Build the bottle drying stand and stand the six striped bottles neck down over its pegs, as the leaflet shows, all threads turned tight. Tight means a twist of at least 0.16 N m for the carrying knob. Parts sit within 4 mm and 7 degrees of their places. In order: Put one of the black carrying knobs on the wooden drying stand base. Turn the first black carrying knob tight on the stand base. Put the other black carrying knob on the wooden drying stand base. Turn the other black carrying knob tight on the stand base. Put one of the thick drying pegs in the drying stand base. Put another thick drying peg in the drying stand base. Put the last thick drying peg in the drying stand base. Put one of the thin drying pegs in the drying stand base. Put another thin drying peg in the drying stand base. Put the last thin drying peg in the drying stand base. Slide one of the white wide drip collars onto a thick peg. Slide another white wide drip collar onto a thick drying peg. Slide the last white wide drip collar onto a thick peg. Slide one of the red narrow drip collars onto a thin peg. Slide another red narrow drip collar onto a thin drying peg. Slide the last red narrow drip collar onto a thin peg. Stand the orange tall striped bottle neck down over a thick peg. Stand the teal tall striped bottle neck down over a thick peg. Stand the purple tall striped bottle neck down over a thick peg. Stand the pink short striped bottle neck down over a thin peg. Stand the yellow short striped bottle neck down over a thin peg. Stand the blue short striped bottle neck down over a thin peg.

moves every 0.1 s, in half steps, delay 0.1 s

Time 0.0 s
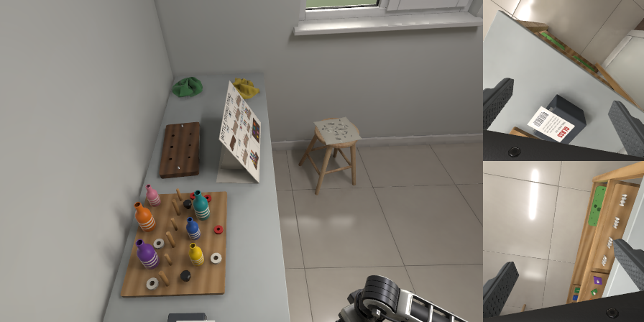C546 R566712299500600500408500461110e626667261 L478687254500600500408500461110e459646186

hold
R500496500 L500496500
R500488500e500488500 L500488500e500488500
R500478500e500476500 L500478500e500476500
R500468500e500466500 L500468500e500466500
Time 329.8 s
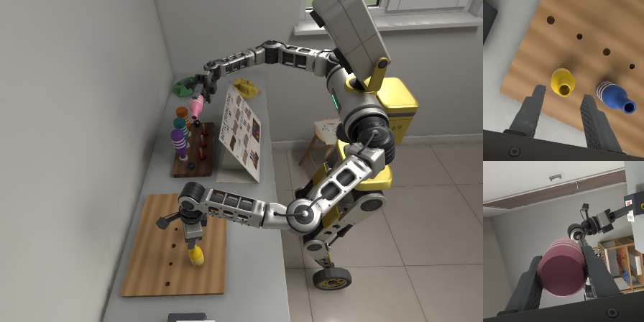C546 R454645454482500402499600500044e525647547 L451706358480598494472500596041e532661348

hold
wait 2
R500502502
R497510508508500501500 L498496504
R496520516516500500500 L497496506
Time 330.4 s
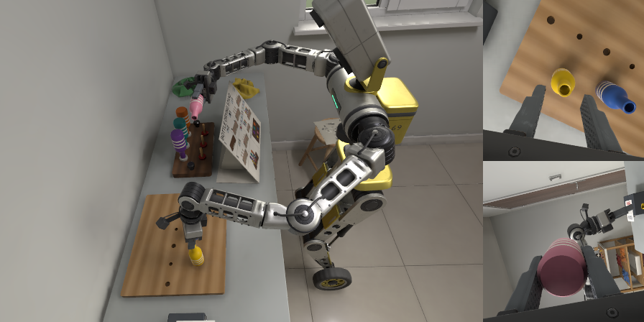C546 R454646455482503402499600503044e525646547 L451706358480598494472500596041e532661349

R493530525524500500500 L498510504500502500500
R491540533532500501500 L500524500
R488544537536500502500 L500520500
R490544537536500500500 L500508500
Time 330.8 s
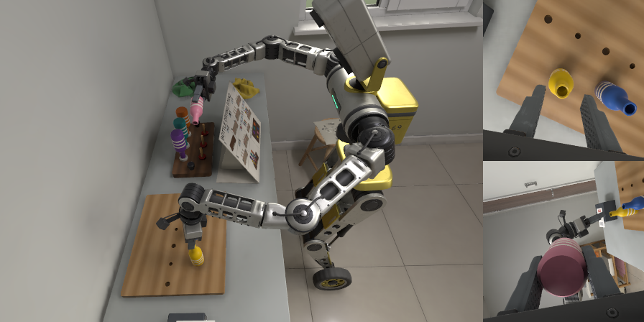C546 R452653460482521404499598521044e526642548 L450709358480598494473500596041e532662349

R490544539536502500500
R490544539536502502500
R490542539536500502500
R490542539536500500500
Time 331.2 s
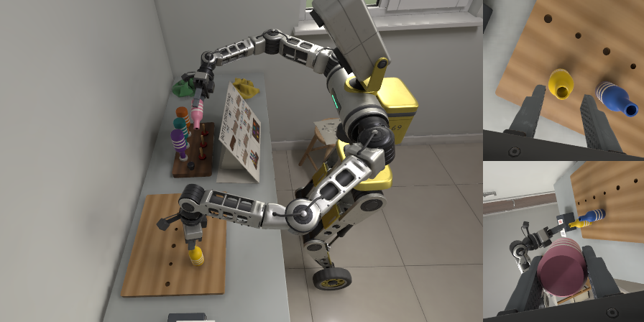C546 R450664470481549415498587550044e526634547 L450709359480598494473500596041e532662349

R488542541536500500500
R490544541536500500500
R490542541536500500500
R490542541536500502500
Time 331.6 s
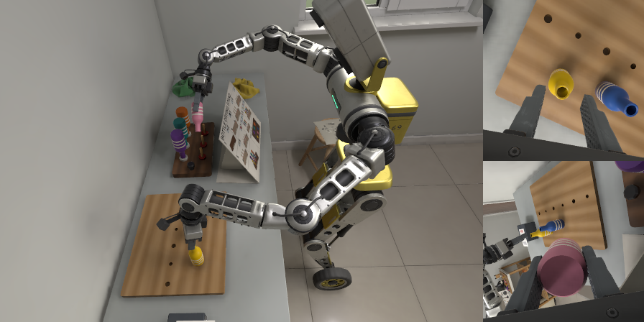C546 R448673478481568429499572569044e525630544 L450709359480598494473500596041e532662349

R490542541536500502500
R490540543536502502500e492478479
R490540543536502502500e492480477
R490538543536500502500e490486475
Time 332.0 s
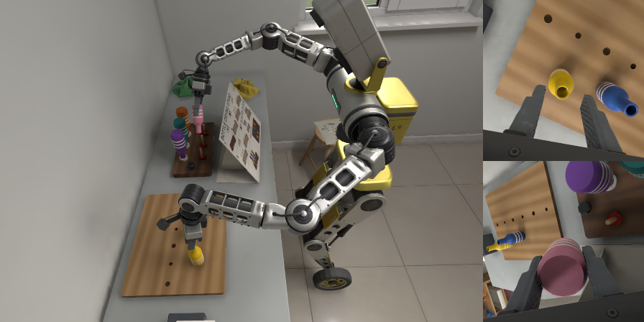C546 R445682487480584450498551586044e524626540 L450709358480598494473500596041e532662349

R490540543536500500500
R489538545536500500500
R489538545536500502500e488510483
R489540545536500502500e487518485
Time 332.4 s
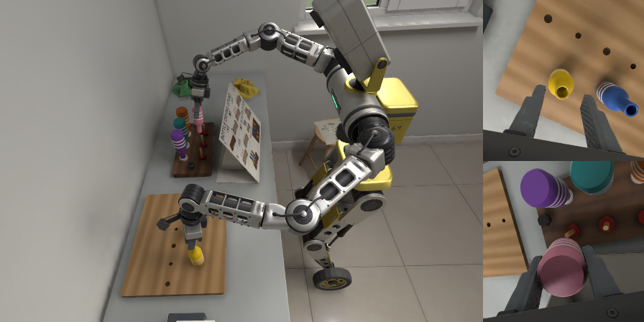C546 R443691498480595478498522598044e521625534 L450709358480598494473500596041e532662349

R490548543534500499500e486524481
R490554537530500501500e486528482
R496554524520502502500e491530493
R499546510508502501500
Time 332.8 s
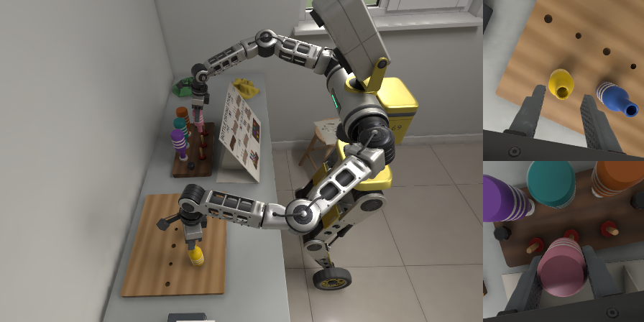C546 R441703506479598499498501600044e518631531 L450709358480598494473500596041e532662349

R500526502502500500500
hold
hold
hold
R502506500
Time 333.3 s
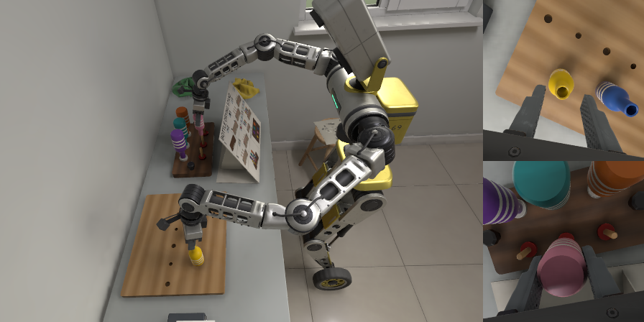C546 R441706506479598500498500600044e518633531 L450709358480598494473500596041e532662349

R502510498500500498500
R502512498
R500512498
R500512500
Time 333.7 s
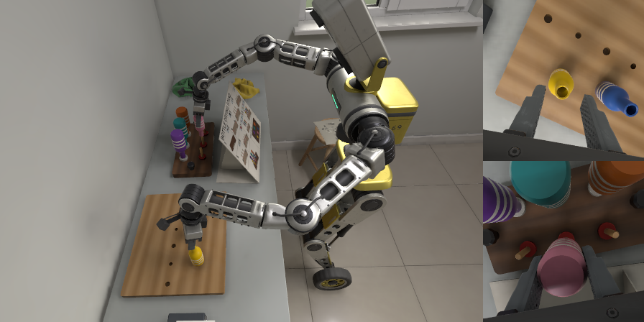C546 R441708506480598500498500600044e517635530 L450709358480598494473500596041e532662349

R500510500
hold
hold
R500500500
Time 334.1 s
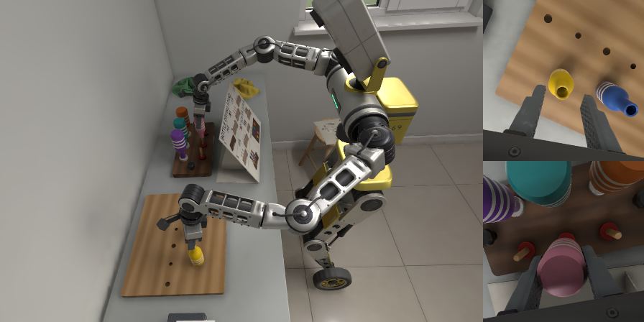C546 R441710506480598500498500600044e517635530 L450709359480598494473500596041e532662349

hold
R500502500 L502504500
R500512500 L502520500
R500526500 L502538500
R500538500 L502550502
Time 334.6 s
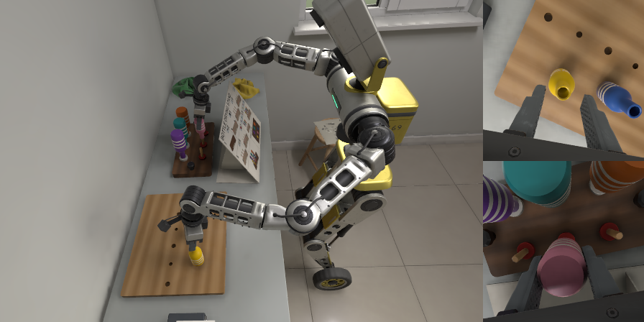C546 R441712506480598500498500600044e517636530 L451712358480598494473500596041e532663349

R500540500 L502554502
R500538500 L500544500
R500528500 L500532500
R500516500 L500516500
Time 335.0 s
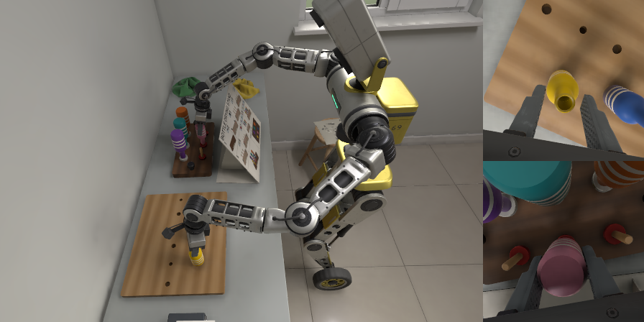C546 R441721506480598500498500600044e516642528 L451723359480598494473500596041e533667351

hold
hold
R500500500500500500517 L500500500500500500460
L500500500500500500460
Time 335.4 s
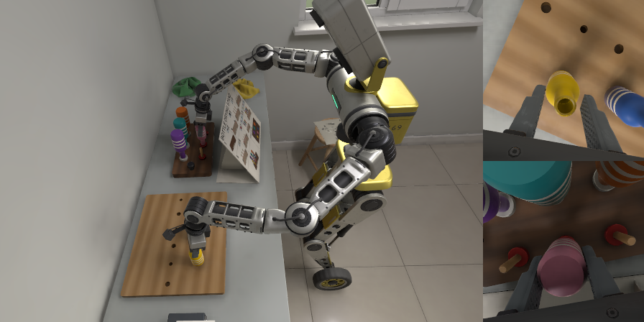C546 R441722506480598500498500600051e516642528 L451724359480598494473500596037e533668351

L500500500500500500462
hold
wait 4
R500478500 L500476500
R500454500 L502448502
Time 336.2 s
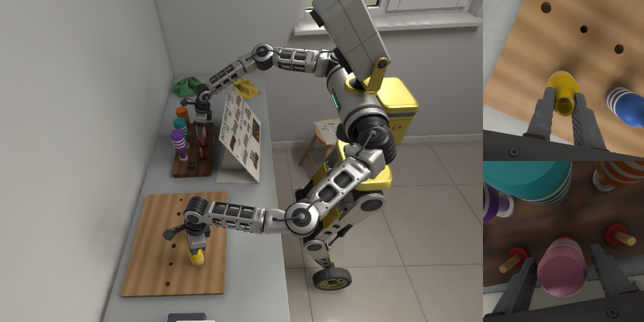C546 R441722506480598500498500600061e516642528 L451724359480598494473500596020e533668351

R502432498498500500500 L505424513508498501500
R503422494494500499500 L512414525516498500500
R506422482482500500500 L522418544524498498500
R509430473470500499500 L528428559532500499500
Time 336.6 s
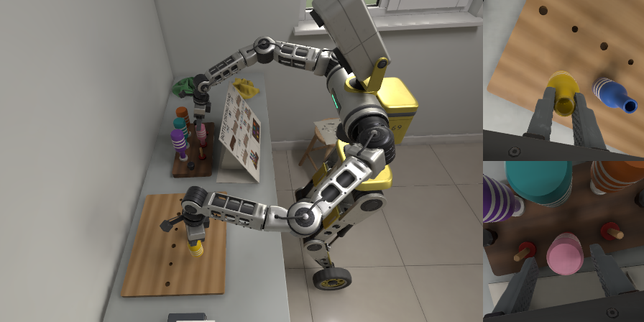C546 R441706505480598496499503600061e518633533 L453707363480598502472492596020e534662347

R511442469466500499500 L532440565536500500500
R511454467464500498500 L531450567538498498500
R509458467464500500500 L527454569538498498500
R509458467464500500500 L521452570538498498500
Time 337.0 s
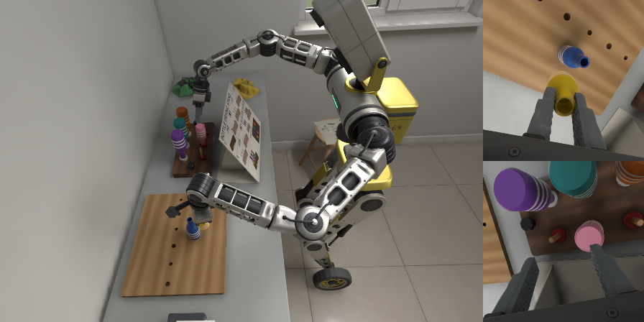C546 R444694498480594471499529596061e522632540 L459694377480594528471467590020e537662343

R509456467464500498500e512502521 L519450570540498498500
R511456469464500498500 L515450568540498500500
R511454469464500500500 L511450567538498500500
R511456469464500500500 L509450569538500498500
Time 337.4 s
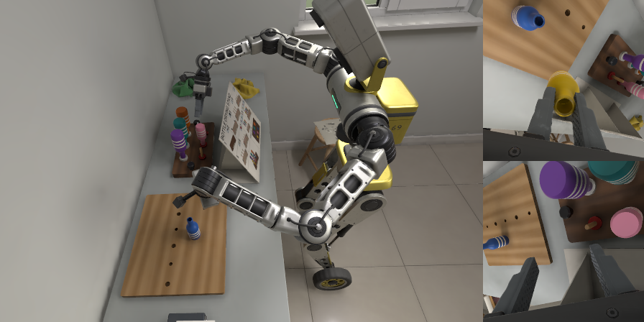C546 R446684491480583447499553585061e525633545 L463684392480582554469443576020e538665343

R509456469464500500500 L503448569538500498500
R509454469464500498500 L499448568538498500500
R511454469464498498500 L497448566538498500500
R511454471464498500500 L493448566538498500500
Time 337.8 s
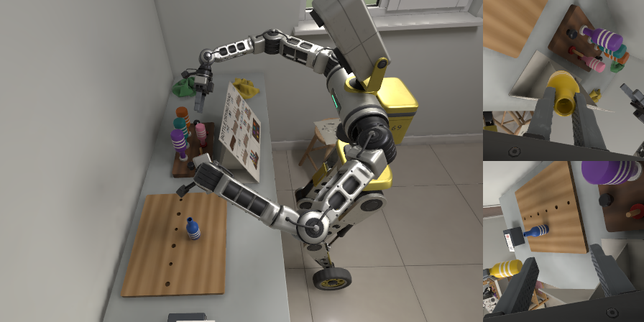C546 R448674484481566427499574567061e527637549 L464672407480564574468424557020e537668347

R511454473464500500500 L489448565538498500500
R511452471464500500500 L487446567538498500500
R511452471464500498500 L484446565538498498500
R511452473464500498500 L480446564540498498500
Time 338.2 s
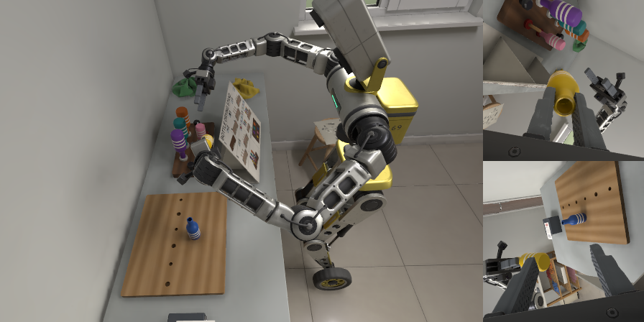C546 R450665479481547414499588548061e529641551 L462662420480543588467413536020e534671352

R511452473464500500500 L476446564538498500500e479524552
R509452475464500500500 L476448562536498500500
R511452475464500500500 L481458550530498499500
R511454475466500499500 L485470533522498500500
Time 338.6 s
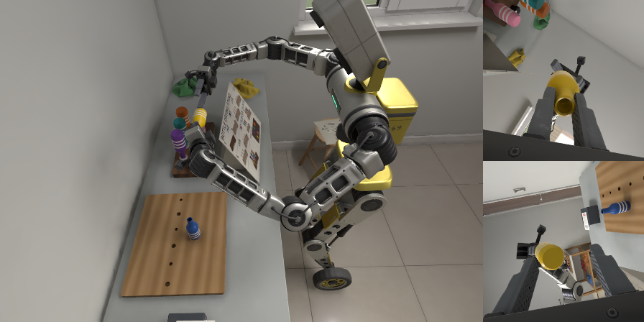C546 R453654472481519404499598519061e530648553 L456649435479514597466406506020e529676364

R508462481472500499500 L492484515
R505474486480500500500e498510498 L497494506504500500500
R503488492490500501500
hold
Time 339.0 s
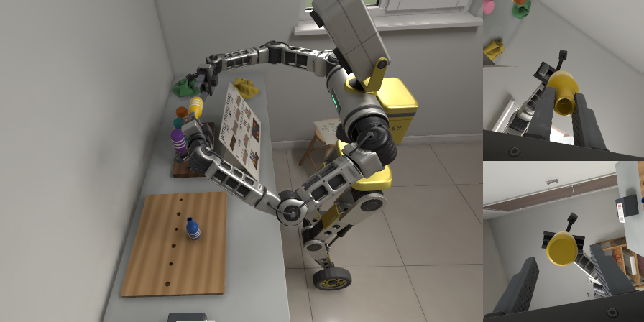C546 R454646468481501402500600501061e530650553 L455646438478507597466406499020e528676366

hold
hold
R500498484500498500500
R497498468
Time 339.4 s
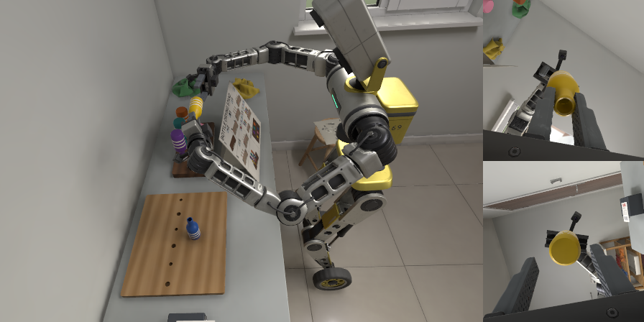C546 R454646467481500402500600500061e529650552 L455646439478507597466406499020e528676366

R496500457
R497500453
R501500450
R501500452
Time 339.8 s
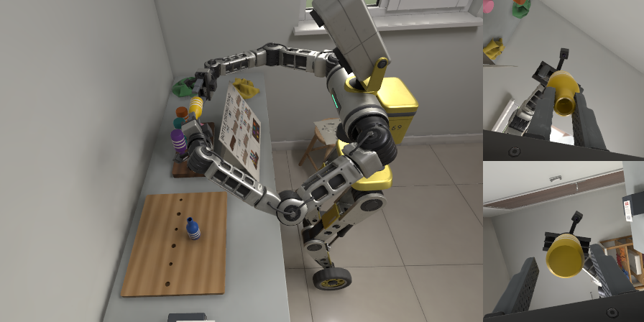C546 R454646457482500402500600500061e526651547 L455646438478507597466406499020e528676366

R502500464500500500500
R500500478
R501500488
hold
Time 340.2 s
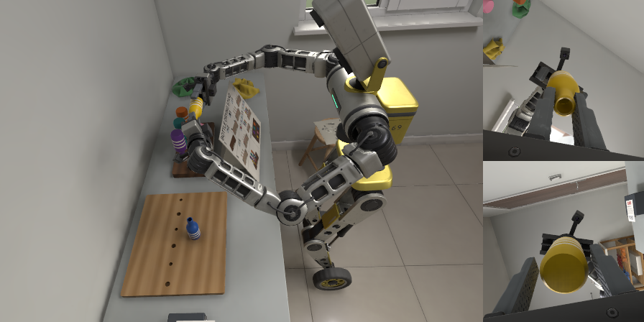C546 R454646451482500402500600500061e524651545 L455646438478507597466406499020e528676366

hold
R500500502500500500460
R500500502500500500460
R500500500500500500460
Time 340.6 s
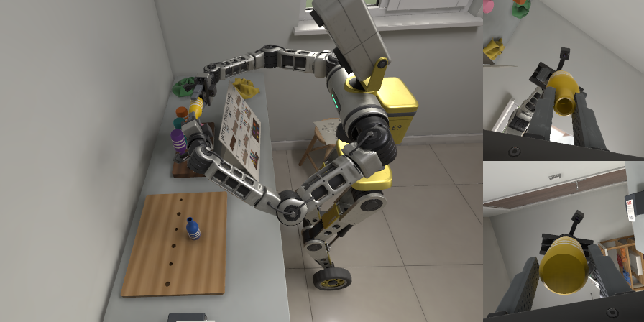C546 R454646451482500402500600500044e524651545 L455646438478507597466406499020e528676366

R500498500500500500490
R500498500500500500490
R500498500500500500490
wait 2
R500500500
R500500500498500500500
hold
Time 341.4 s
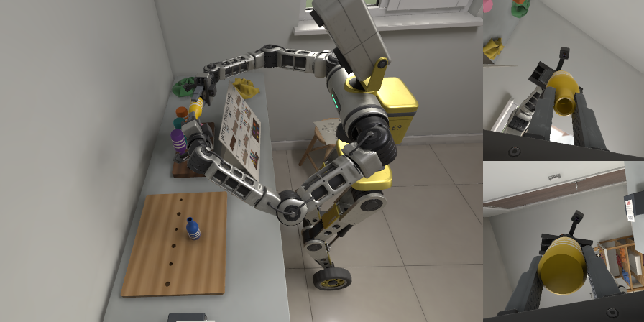C546 R454646451482500402500600500044e524651545 L455646438478507597466406499020e528676366

hold
L502500500500500500522
hold
hold
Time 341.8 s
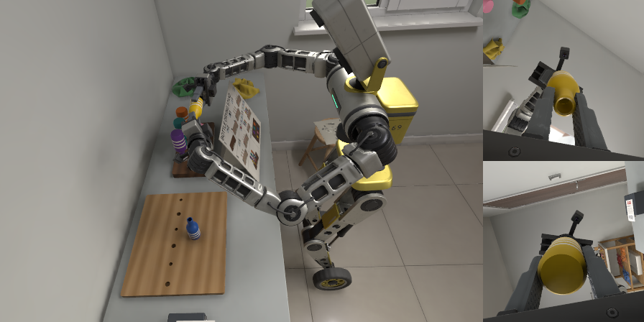C546 R454646451482500402500600500044e524651545 L455646438478507597466406499042e528676366

hold
hold
hold
R500502524502500500500 L500500478
R497506546506500501500 L501502454498500500500
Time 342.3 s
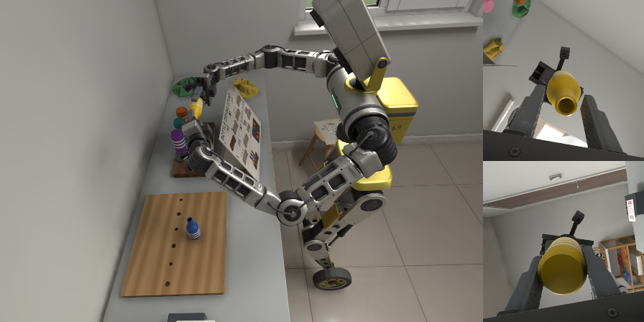C546 R454646453482500402500600500044e525651546 L455647437478507597466406499042e528676366

R495520552518498502500 L498512438490500501500
R492536543530498501500 L497526433480502502500
R491544533536498502500 L496538443472504503500
R490546523538498504500 L494542457468504503500
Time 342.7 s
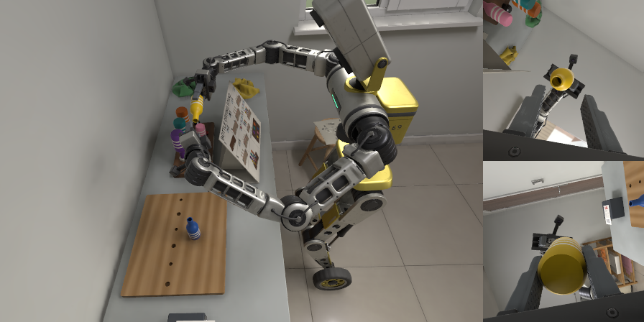C546 R452653463483519403498598520044e526646548 L454652423479520596467406512042e530672359

R490546517538498504500 L491546467466504503500
R490544517536498502500 L491546469463504504500
R490544517536498504500 L493546469463504504500
R490544517538498504500 L493544469464504502500
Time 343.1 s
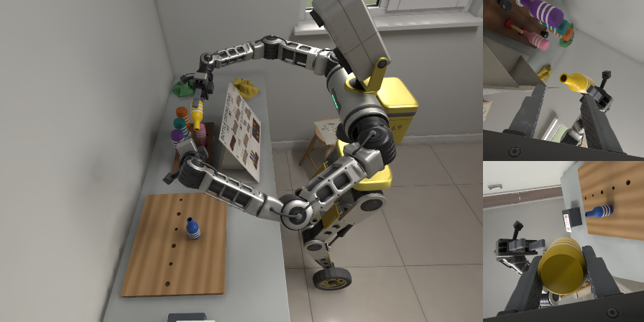C546 R450663467484545412495589546044e524640546 L453662416481544588470412538042e528666357

R492544519538498504500 L493546469464504502500
R492542519536498502500 L491546469466504503500
R490542519536498502500e490470475 L491544469466504503500
R490542519538498504500 L491542469463504504500
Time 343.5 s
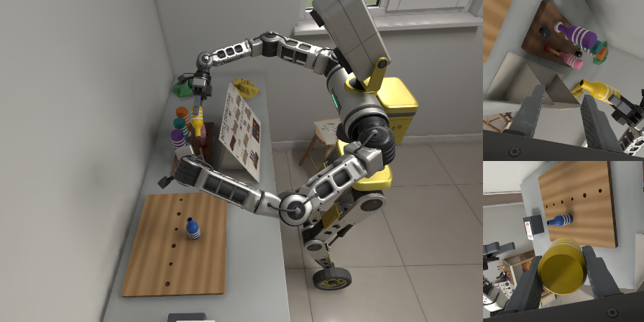C546 R449672470484564425493575566044e523636543 L451670410483563576473423558042e527662357

R490542521538498504500 L493544467463504504500
R490542523538498504500 L491542465466504503500
R490540521536498504500 L491542465466504503500
R490540521536498504500 L491540467463504504500
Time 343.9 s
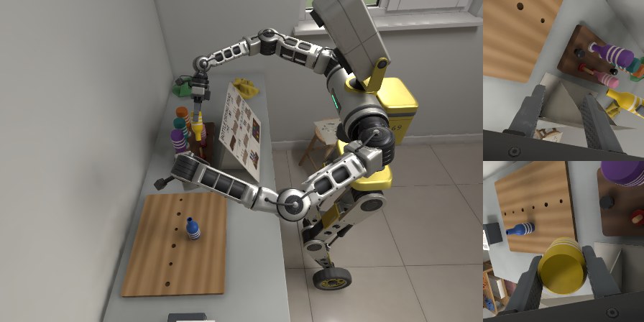C546 R446682475483584449490550586044e520630535 L449681402483582555477443579042e526658357

R490540523538498502500 L491542467463504504500
R490538523538498502500 L491540465464504502500
R490538521536498504500 L491540465466502503500
R492540521536498504500 L491540465466504503500
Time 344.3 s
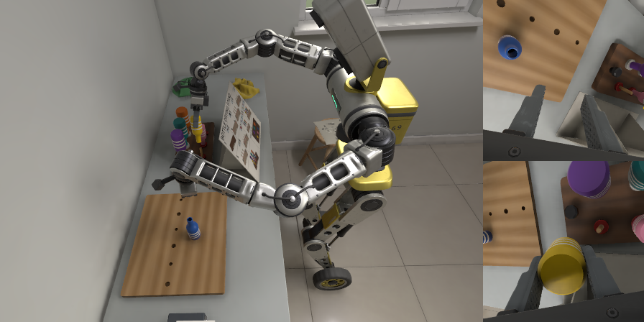C546 R444691480482595474487524596044e517628527 L447690394482593531481466592042e525656359

R492548523536498504500 L491540465463504504500
R492556521534498503500 L491542465463504504500
R493556513522498502500 L491550467466504503500
R497548506510498501500 L491556469470502503500
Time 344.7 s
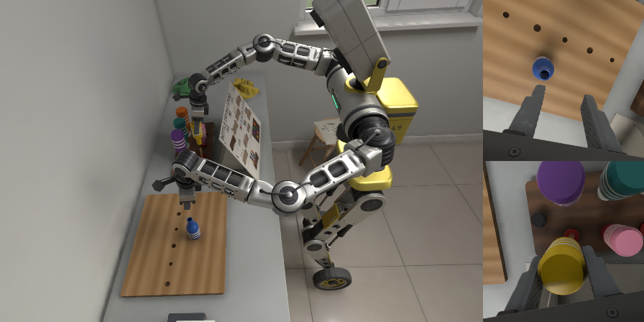C546 R442702484480598496485501599044e515630519 L445700387480598506485491598042e524657361

R500528502 L496554481482502502500
R500508500 L499546492492500501500
L500528498
hold
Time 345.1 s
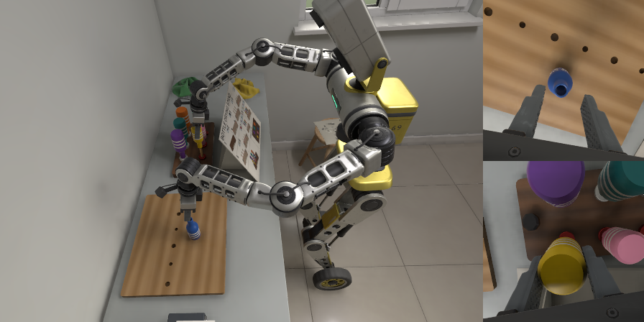C546 R442706485480598497485500599044e514632518 L445709384479598497485500599042e524660362

hold
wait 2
R500504500
R500510500
R500512498
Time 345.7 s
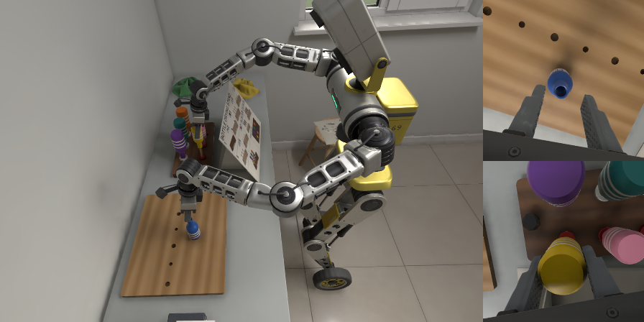C546 R442706485480598497485500599044e514633518 L444709384479598497485500599042e524660362

R502510498
R502510500
R500510502
hold
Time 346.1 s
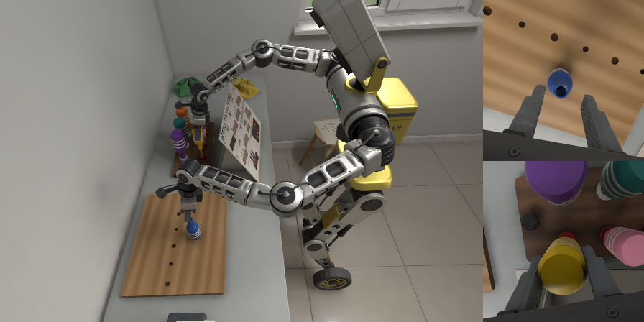C546 R442709485480598497485500599044e514634518 L444709384479598497485500599042e524660362

hold
hold
hold
R500512498 L500520498500502500500
R500528498 L502540496
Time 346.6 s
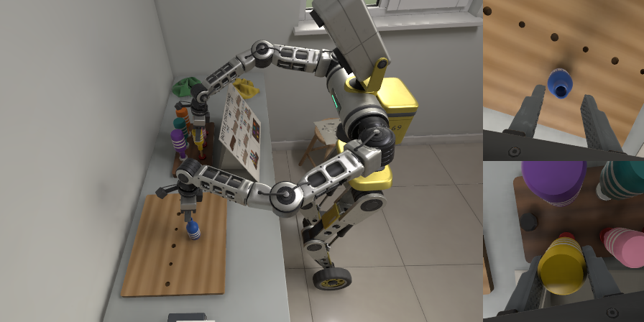C546 R442710485480598497485500599044e514635518 L444709384479598497485500599042e524660362

R500540500 L502554498
R500542500 L500554500
R500536500 L500546502
R500528500 L500530500
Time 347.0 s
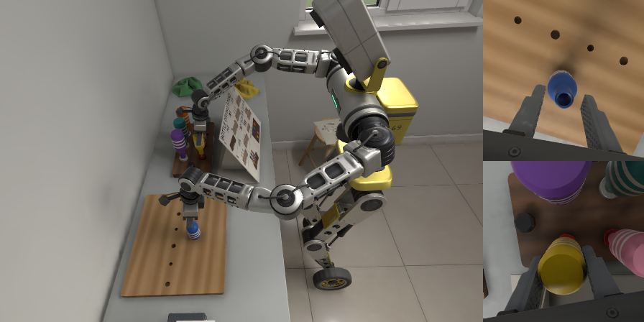C546 R442718484480598497485500599044e513640517 L445721384480598497486500599042e525665363

R500516502 L502516500
hold
hold
R502500500500500500517 L500498500500500500460
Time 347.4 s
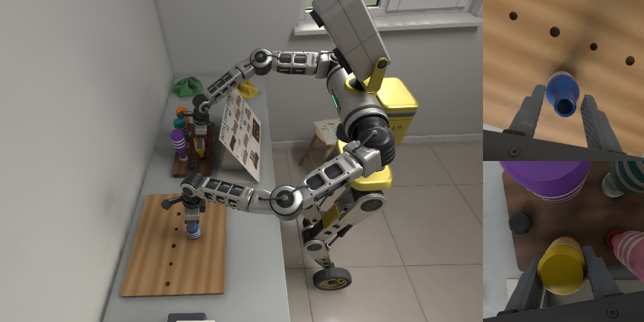C546 R442721485480598497485500599044e513641516 L445724384479598497486500599042e525666363

L498498500500500500460
L498500500500500500462
L500500500
hold
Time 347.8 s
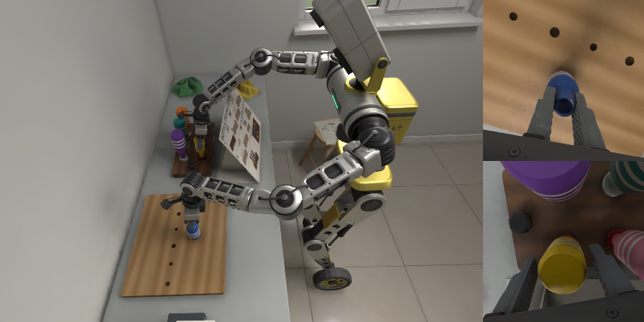C546 R442721485480598497485500599061e513641517 L445724384479598497486500599020e525666363

hold
R500476500 L500478500502500500500
R500452500 L502452504504500500500
R500430498498500500500 L504432520516502502500
R502422496494502497500 L506428537528502503500
